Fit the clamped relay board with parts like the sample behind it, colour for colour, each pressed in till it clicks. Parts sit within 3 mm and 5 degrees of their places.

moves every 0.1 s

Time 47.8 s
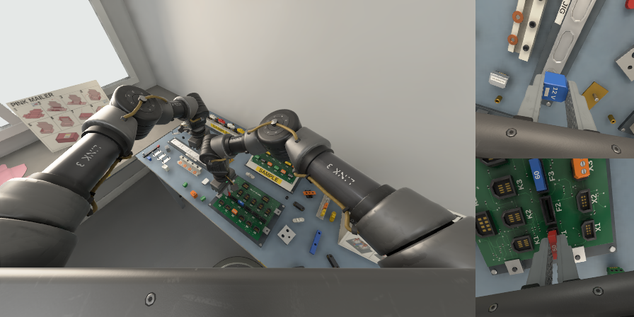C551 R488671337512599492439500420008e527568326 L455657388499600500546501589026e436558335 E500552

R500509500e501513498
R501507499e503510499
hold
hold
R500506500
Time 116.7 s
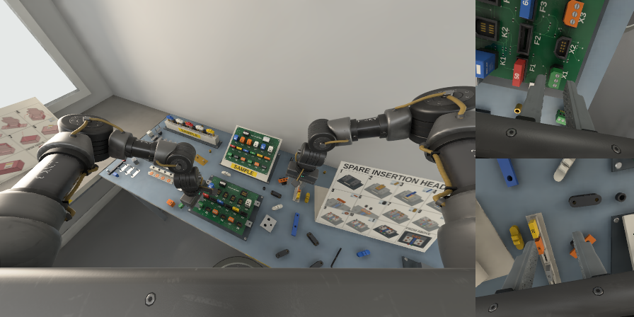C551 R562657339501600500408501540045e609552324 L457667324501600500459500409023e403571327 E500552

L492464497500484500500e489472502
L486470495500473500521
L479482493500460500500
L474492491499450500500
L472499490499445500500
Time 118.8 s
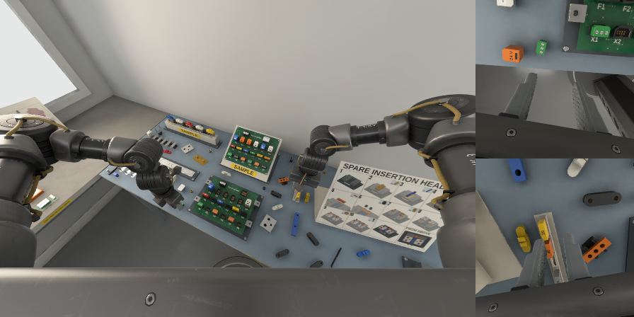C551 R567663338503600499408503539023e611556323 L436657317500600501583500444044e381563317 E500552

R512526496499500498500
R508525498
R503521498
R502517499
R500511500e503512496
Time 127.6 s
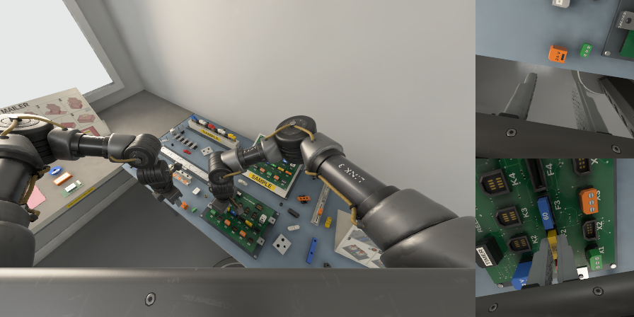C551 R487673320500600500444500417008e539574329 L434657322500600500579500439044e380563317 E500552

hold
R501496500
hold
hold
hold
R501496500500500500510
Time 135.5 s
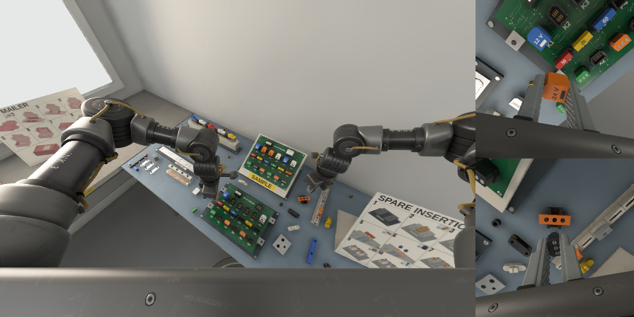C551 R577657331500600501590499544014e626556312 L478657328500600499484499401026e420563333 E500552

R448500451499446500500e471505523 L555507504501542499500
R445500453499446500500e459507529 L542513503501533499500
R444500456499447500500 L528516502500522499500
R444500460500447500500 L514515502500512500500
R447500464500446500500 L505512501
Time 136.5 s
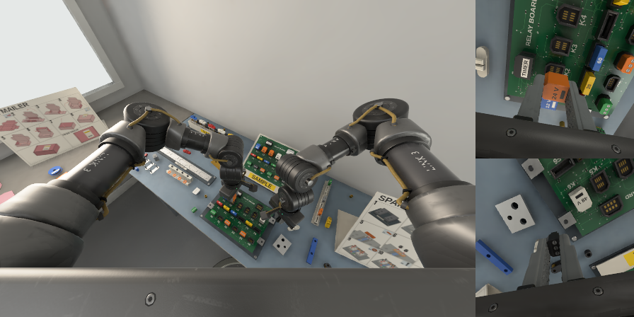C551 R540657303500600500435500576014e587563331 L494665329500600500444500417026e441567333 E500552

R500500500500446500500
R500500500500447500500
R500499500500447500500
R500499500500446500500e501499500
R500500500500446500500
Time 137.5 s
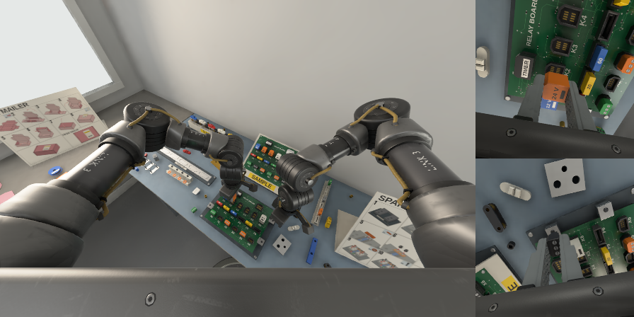C551 R540657303500600499433499426014e587563331 L494665329500600500444500417026e441567333 E500552

R500500500500480500500
R500500500500490500500
hold
hold
hold
L499510500500501499500
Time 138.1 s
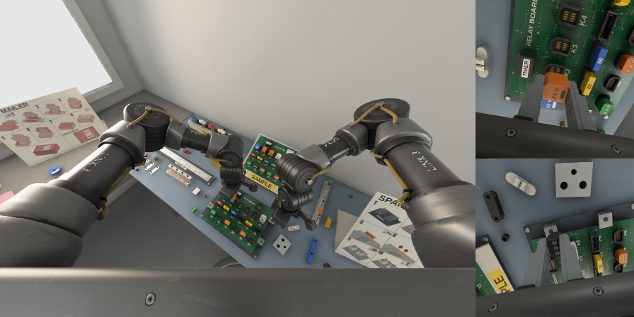C551 R540657303500600499443499418014e587563331 L494665329500600500444500417026e441567333 E500552

L499519500
L499521500500501500500
L500516500
L500515500
L500515500
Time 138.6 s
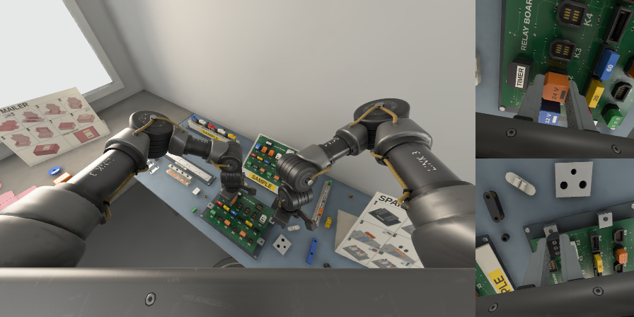C551 R540657303500600499443499418014e587563331 L494673329500600500443500418026e441573332 E500552

L500514500e503507498
L500515500
hold
hold
L500512500
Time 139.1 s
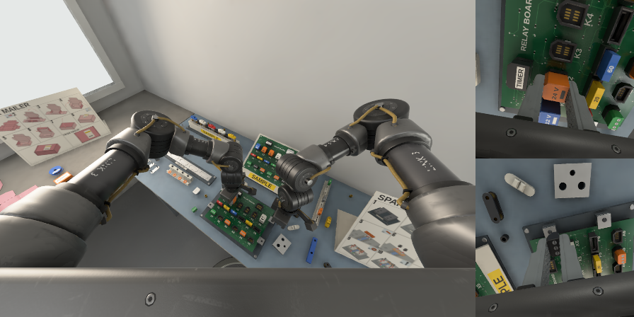C551 R540657303500600500443500418014e588564332 L494673330500600500443500418026e442573333 E500552

L500508499
L500502500
L500498500
L500497499
hold
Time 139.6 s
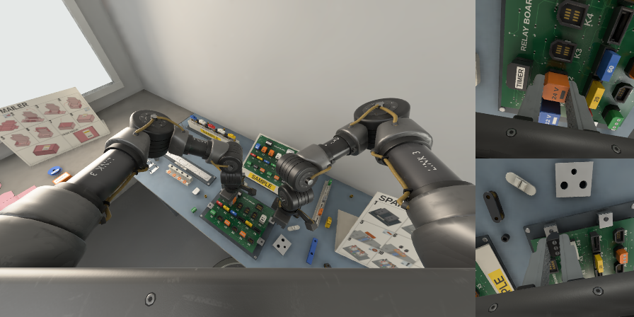C551 R540657303500600499443499418014e587563331 L494672329500600500443500418026e442572332 E500552

hold
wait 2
L500497500500500500510
hold
hold
L500497499
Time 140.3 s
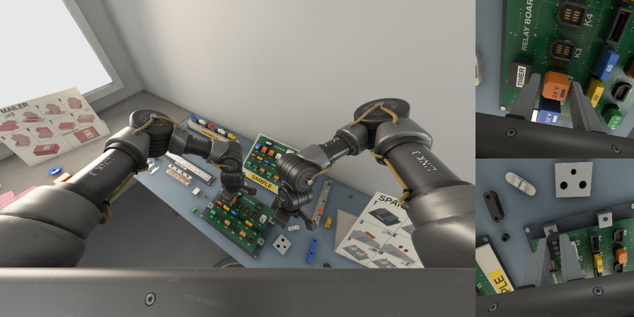C551 R540657303500600499443499418014e587563332 L494672329500600500443500418036e442572332 E500552

L500497499
R500500500 L500493500
R496500498 L497484500500499500500
R490499494 L494473499500496500500
R478499488500499500500 L484468496500488500508
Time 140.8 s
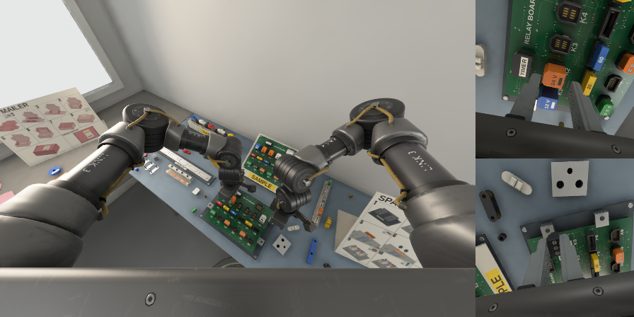C551 R537657301500600499443499418014e585563332 L493664329500600500446500416036e439568333 E500552

R463499480e442499508 L472469493500477499500
R452502474e423496507 L457479489500465499500e455490500
R447506471e417502501 L444489487500454500500e448487497
R453512474 L436497485499448500500e443489494
R467518481 L435500484499446500500e440493489
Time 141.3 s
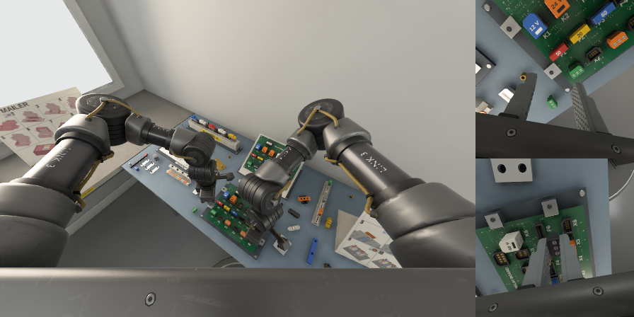C551 R518659291500600499444500417014e554565333 L473657324501600501502501400044e419561333 E500552

R482521489501500500500 L439499484499448500500e437501483
R493519495 L446500486500452500500e443502481
R498513498 L457500489500462500500
L469500492499474501500
L482500495499485501500
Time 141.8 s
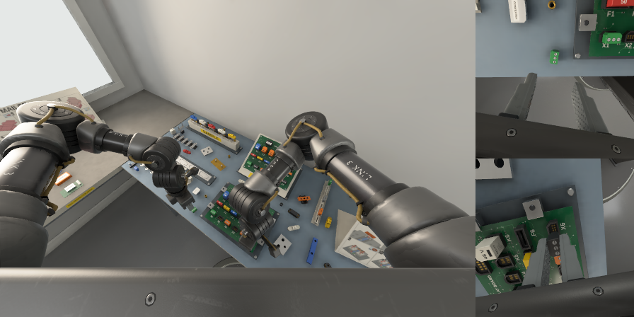C551 R513666288500600500444501417014e547573331 L447657318500600500569500427044e394561325 E500552

hold
hold
L501500500500500500500
hold
R500501500
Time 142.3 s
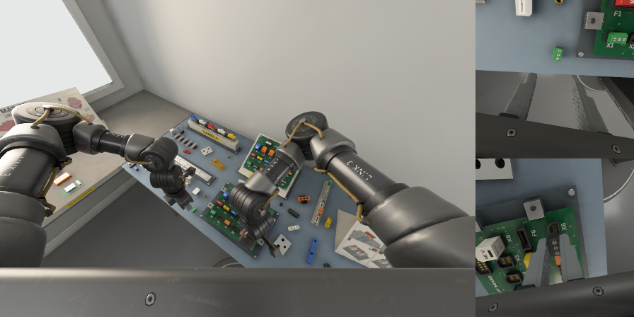C551 R512666288500600500444500417014e547573331 L446657318500600500571500430044e392561324 E500552

R500510500
R501518501
R501520501
R501517501
R500516499499500501500
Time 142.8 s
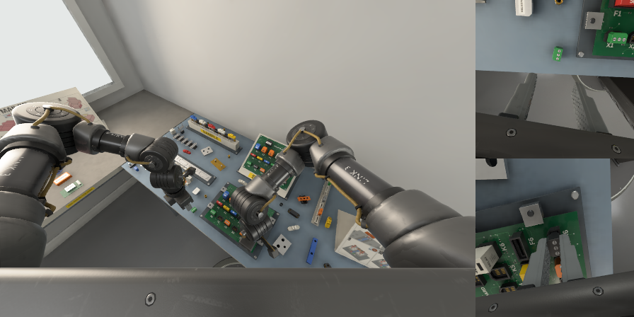C551 R513674288500600500444500417014e549578329 L446657318500600500571500430044e392561324 E500552

R500515500
R500513500
R500513500
R500514500
R500513500
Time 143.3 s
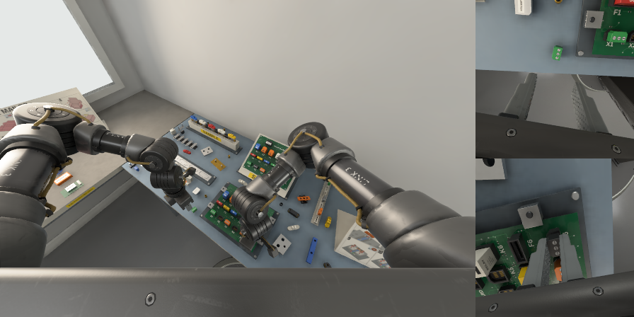C551 R513675288500600500444500417014e550580330 L446657318500600501571500430044e392561325 E500552

R500511500
R500507500500500500500
R500502500
R500498500
R500497500
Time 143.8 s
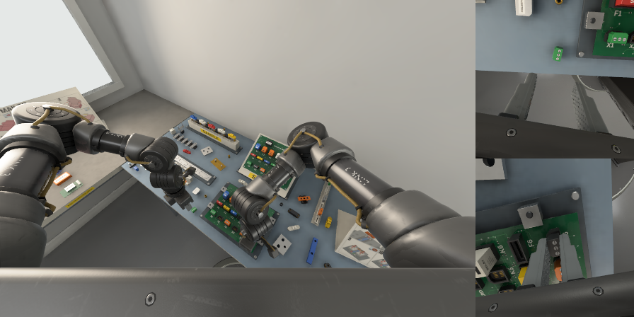C551 R513674288500600500444500417014e550579329 L446657318500600500571500430044e392561324 E500552

hold
hold
hold
hold
R500497500500500500510
hold
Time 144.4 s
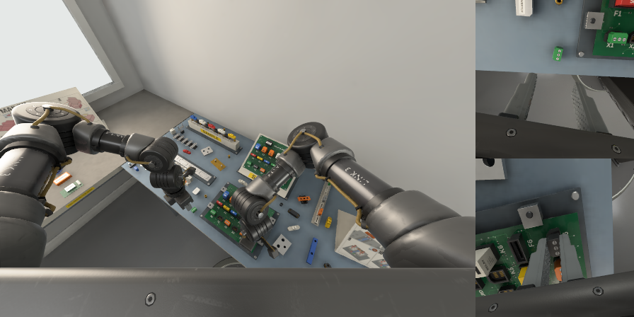C551 R513674288500600500444500417016e550580329 L446657318500600500571500430044e392561324 E500552

hold
hold
R500499500
R500495500
R501489500
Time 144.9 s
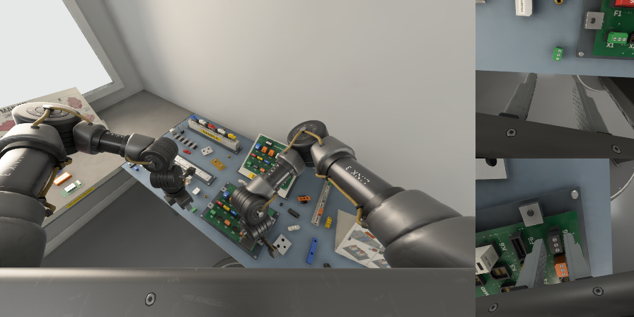C551 R513673288500600500444500417024e549579329 L446657318500600500571500430044e392561324 E500552

R503477501500501500500
R506467503500504500521
R517464509500511500500
R530469515500519500500e533466511
R545481523500528500500
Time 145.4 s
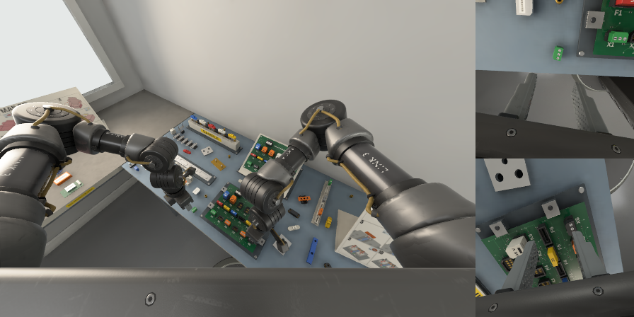C551 R519659291500600500433500425045e556566333 L446657318500600500571500430044e392561324 E500552

R556491529500534500500
R562498532499538500500
R564500533500539500500
R565500533500540500500
R565499533500540500500e583485468
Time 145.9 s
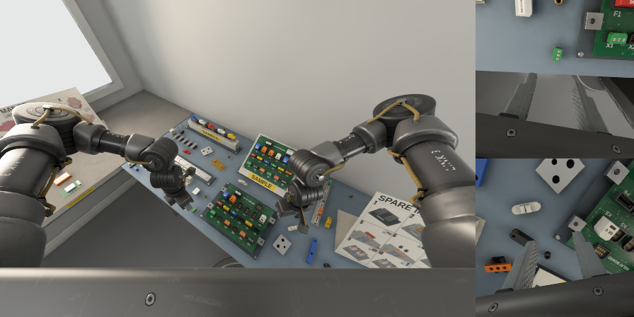C551 R550657308499600500401499485045e596559329 L446657318500600500571500430044e392561324 E500552

R565500534500541500500
R563500533500540499500
R558500530500536499500
R550500526500531500500
R537500520500523500500
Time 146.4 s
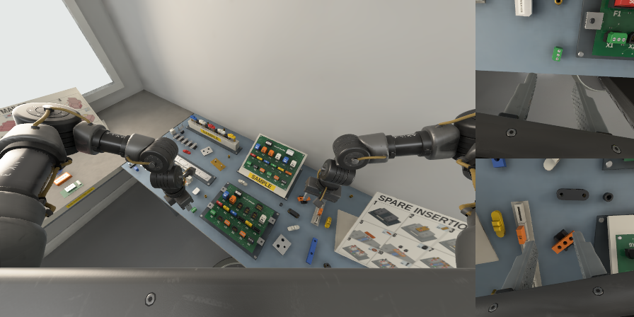C551 R576657321500600500408500540045e627554312 L446657318500600500571500430044e392561324 E500552

R524500513500515500500
R512499506501508499500
hold
hold
hold
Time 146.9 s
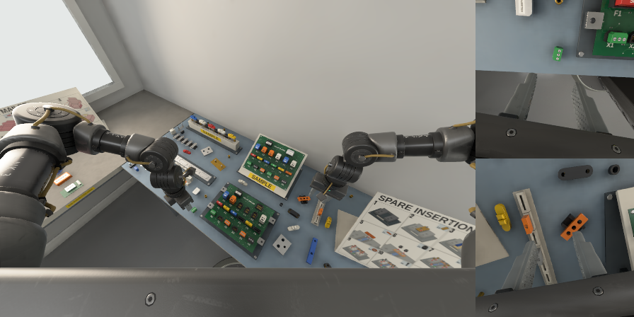C551 R583657325500600500415500553045e631554308 L446657318500600500571500430044e392561324 E500552

R502503498499499500478
R506507495499500499500
R511513490499500498500
R515518487499500498500e504507495
R517523486498500498500e505513493
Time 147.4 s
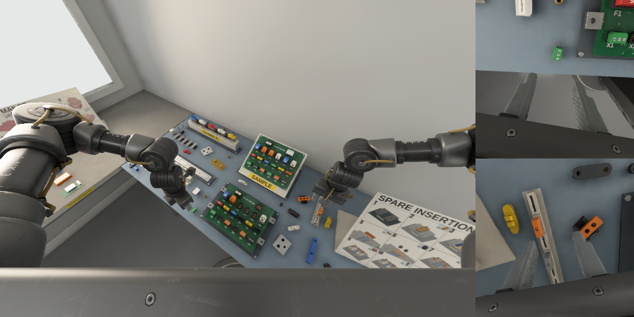C551 R587661322502600499415502553045e632556306 L446657318500600500571500430044e392561324 E500552

R516525487498500498500e507520490
R512526490499500498500e504525491
R508525493
R504521497
R501517499
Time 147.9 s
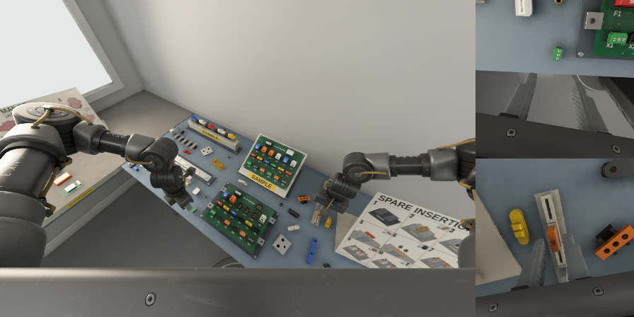C551 R592674317504600497415505553023e634565303 L446657318500600500571500430044e392561324 E500552

R500512500
R500508499
R500504500
hold
hold
R500499500500500500477
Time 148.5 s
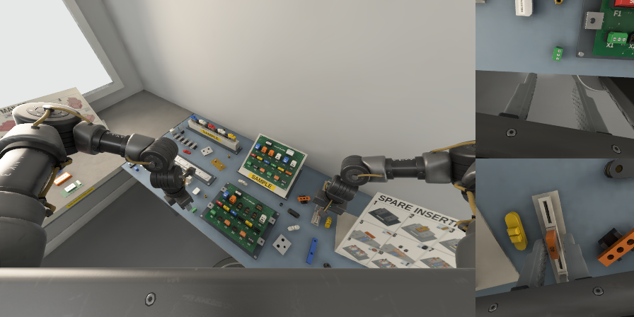C551 R592677317504600497415505553023e633568303 L446657318500600500571500430044e392561324 E500552

hold
hold
hold
hold
hold
R498495501 L501506501500500500482
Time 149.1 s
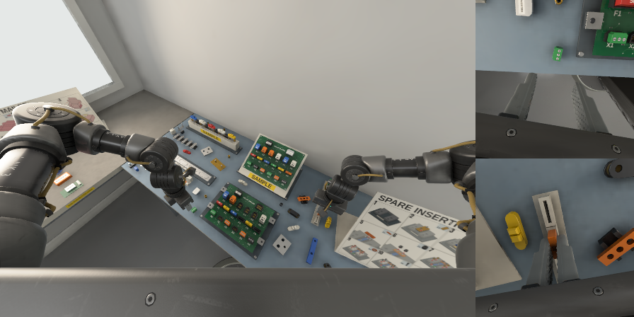C551 R592677317504600497415505553008e633568303 L446657318500600500571500430044e392561324 E500552

R495487503 L503513502
R490475507 L504523504
R485466509501499501500 L505531505
R475462507501494502500 L505538505
R467464502501487503500e486480516 L504540504
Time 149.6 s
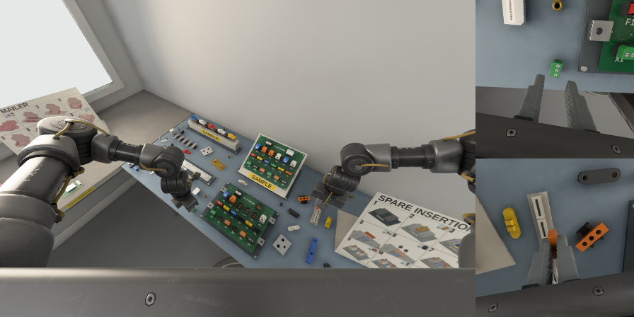C551 R585663320503600499413503549008e632561306 L448671320500600500571500430026e395570324 E500552

R455472494501477503500e476486524 L503534502
R447483486501469502500e466494531 L501526501
R439493480500462501500e452504538 L500516501
R435498477500458501500e438509540 L499510500
R433500475499456500500e429511540 L500504500
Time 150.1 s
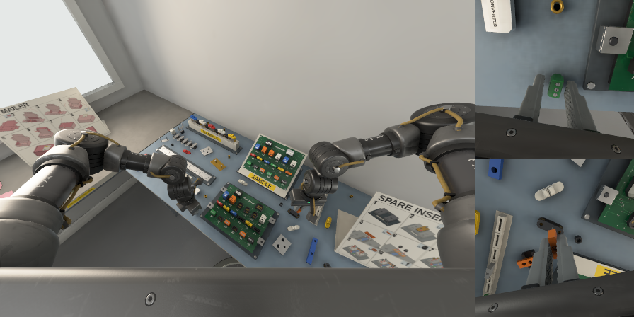C551 R557657312500600500400500493008e613559321 L449681320500600500571500430026e396579322 E500552

R434500474500456500500e422508536
R435500475500456500500
R436500474500457500500
R442500477500462500500
R451500480500467501500
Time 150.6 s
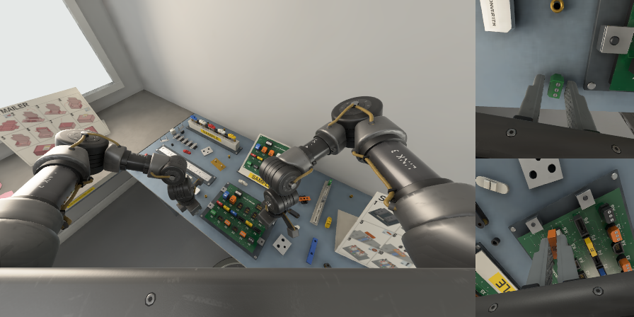C551 R528657300501600500429501430008e574564334 L449681320500600500571500430026e397579322 E500552

R464499486500476501500e451496502
R478500491499485501500e464487500 L501500500500500500473
R490500496500493500500e479488501
R497500499 L500500500
hold
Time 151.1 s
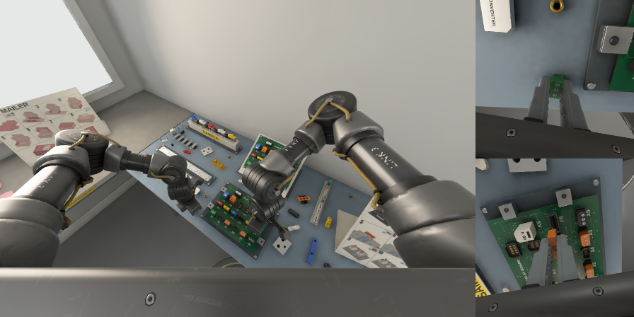C551 R519657297500600500443500418008e558561334 L449681320500600500571500430013e397579322 E500552

hold
hold
hold
R500503500500499500500 L500494500
R500508500 L500486500
R501513499 L500473500
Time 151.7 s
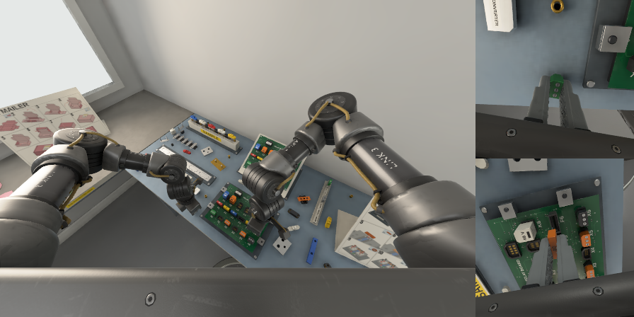C551 R519658297500600500444500417008e559562334 L449679320500600500571500430013e396578322 E500552

R501515499 L501463500499501500500e498473507
R501514500 L502457498499505500500e500466509
R500512500 L505457496500511500500
L509465493500522500500
L513476490500532501500
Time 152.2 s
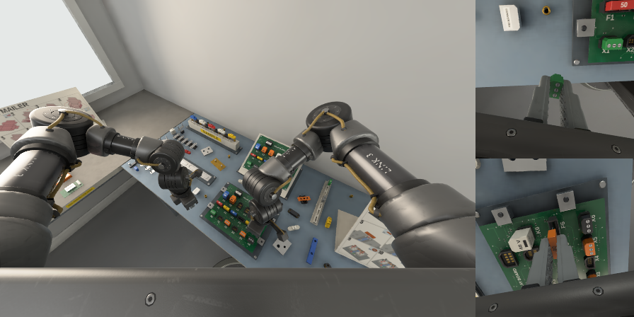C551 R519664297500600500444500417008e559567333 L451660319501600500560500420013e396564326 E500552

R500500500 L516488487499542501500
L519496485500548500500
L521499484500551500500e527501509
L521500484500551500500e529500509
L518500485500547500500e527498508
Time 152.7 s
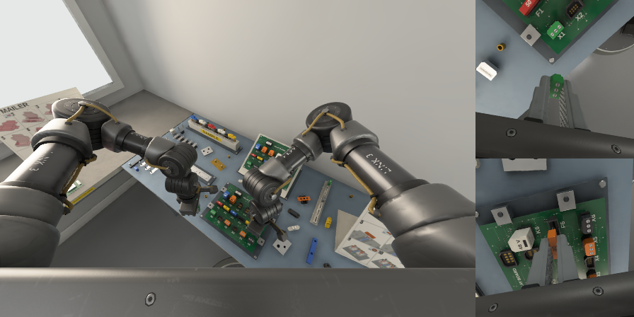C551 R519665297500600500444500417008e560568333 L459657312500600500487500401013e408562330 E500552

L516500487500540500500e522501506
L511500491500529500500e517503503
L507500494500519500500e511502502
L503500497500510500500
hold
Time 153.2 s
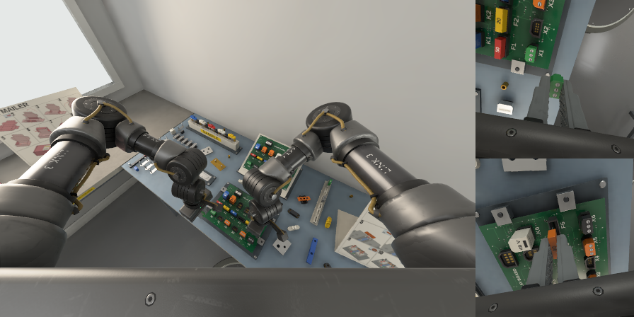C551 R519664297500600500444500417008e560568333 L464657308500600500444500417013e415563332 E500552

hold
hold
R500505499499500500500
R500510499
R500514500
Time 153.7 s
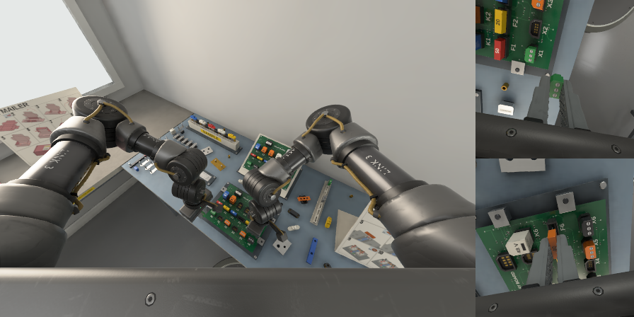C551 R519666297500600499444500417008e560569333 L464657308500600500444500417013e416562332 E500552

R500515500
R500515500
R500515499
R500514500
R500515500
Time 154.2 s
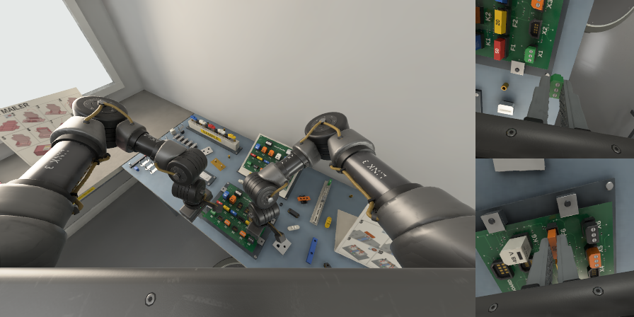C551 R519672298500600500444500417008e561574333 L464657308500600500444500417013e416563333 E500552

R500516500
R499516500
R500515500
R501514499
hold
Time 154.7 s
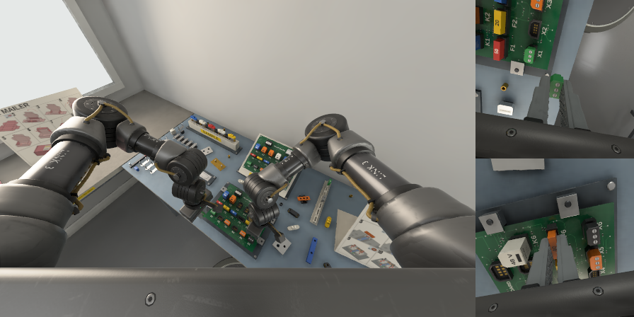C551 R519673298500600500444500417008e561575333 L464657308500600500444500417013e415563333 E500552

R500513499
R500511500
R500507500
R500502500
R500498500
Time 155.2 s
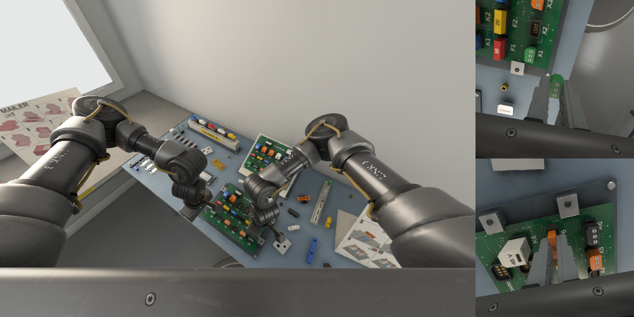C551 R519672297500600500444500417008e561575332 L464657308500600500444500417013e415562333 E500552

R500497499
hold
R500496499
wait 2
R500496499500500499510
hold
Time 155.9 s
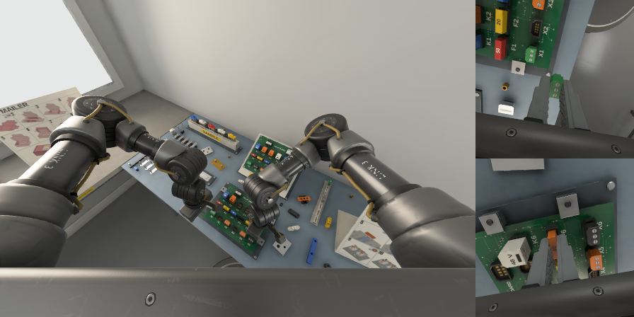C551 R519672297500600500444500417008e561575331 L464657308500600500444500417013e415562332 E500552

hold
hold
R501500500
hold
R501499501
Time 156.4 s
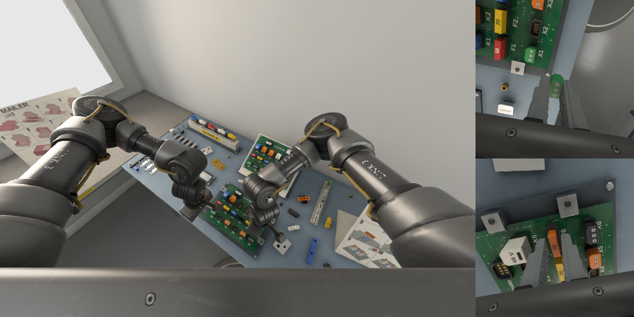C551 R519672297501600500444500417018e561574332 L464657308500600500444500417013e416562332 E500552

R500493500
R499484500500501500500
R499473499500504500500
R500469500500512500500
R500471500500522500500e498474505
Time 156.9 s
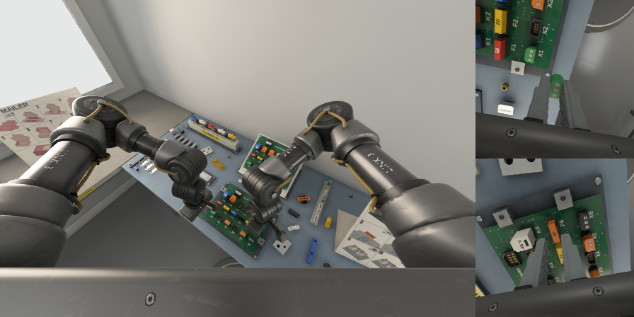C551 R519663297500600500439500421018e560567334 L464657308500600500444500417013e416562332 E500552

R500479500500534500500e498481503
R500488500500544500500e500489502
R500496500500551500527e502498501
R500499500500554500500e503503500
R500500499500555500500
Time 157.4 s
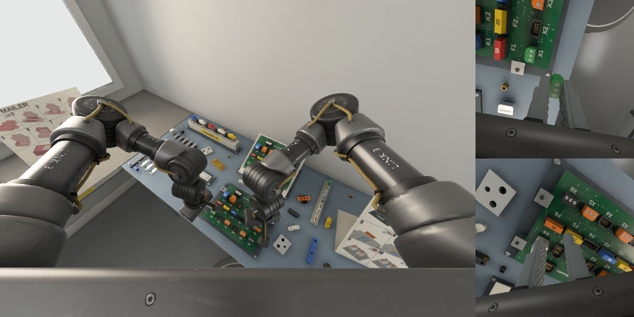C551 R519657297500600500402500482023e560562334 L464657308500600500444500417013e416562332 E500552

R500500499500555500500e503502501
R501501500500555500500 L505500499
R504500502500554500500 L512500497
R511500507500554500500 L526500493
R523500513500555500500e532497500 L543500488e554497507
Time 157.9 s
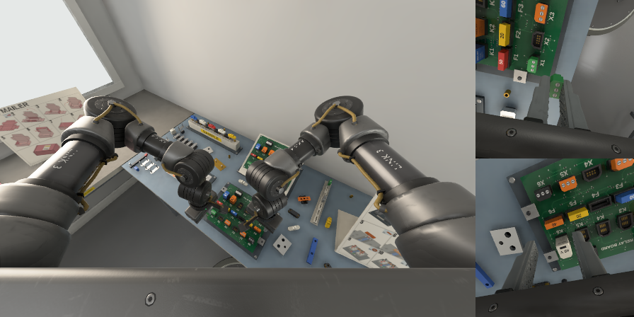C551 R521657298500600500425500567045e564564334 L469657307500600500444500417013e421563333 E500552

R537500521500555500500e550494498 L556502484e571494505
R550500528500555500500e567492493 L562505483e574498500
R558500532500554501500e579491486 L555511484
R561500535500554500500 L541518488
R560500535500554500500 L523521493
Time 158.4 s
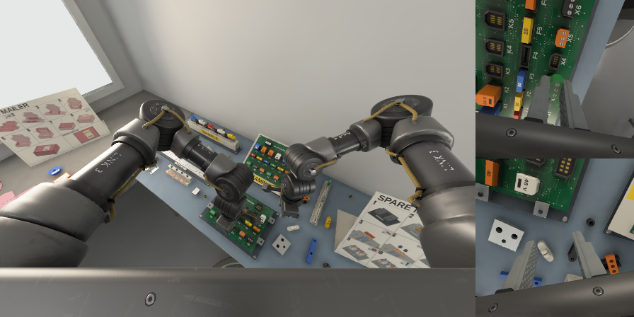C551 R546657313499600500518500598045e594560330 L495662299499600500444499417013e450565332 E500552

R559500536500554500500 L509519497
R561500536500554500500 L501513499500500499500
R563500537500554500500e551492467
R563500536500554500500e543491469
R562500535500553499500
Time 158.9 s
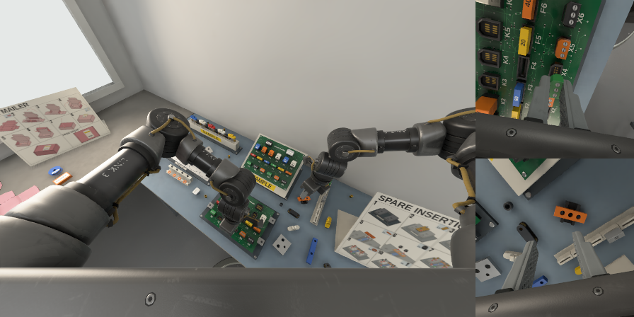C551 R577657331499600500589501546045e624556314 L496667299500600500444500417013e453570331 E500552

R562499536500554499500 L500500500
R561499536500553500500
R559499535501551500500
R554500531501547499500e509500491
R543500524500537499500
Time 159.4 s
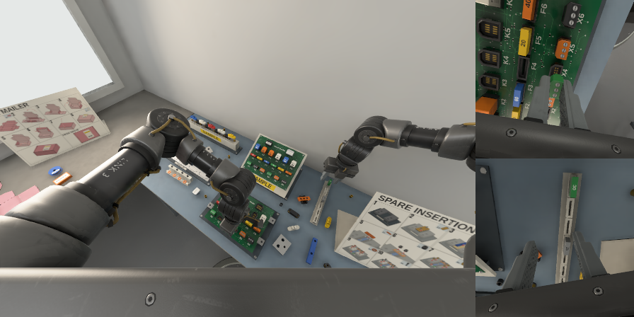C551 R603657346500600500595500470045e634556304 L497667299500600500444500417013e453570331 E500552

R529500517500526500500
R516499511501515500500
hold
R501500501
R500500499500500499500
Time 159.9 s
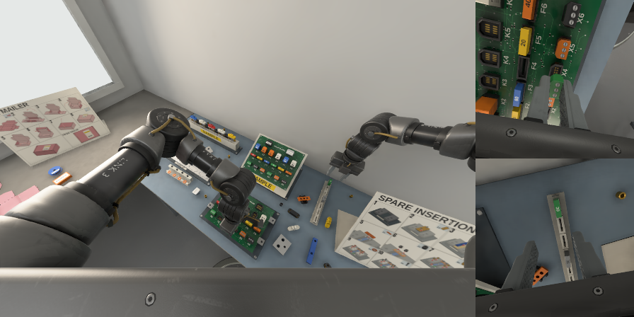C551 R611657351500600501585500447045e635556304 L497667299500600500444500417013e453570331 E500552

hold
R500500500500500500500
L499502500
L499509499
L500518499
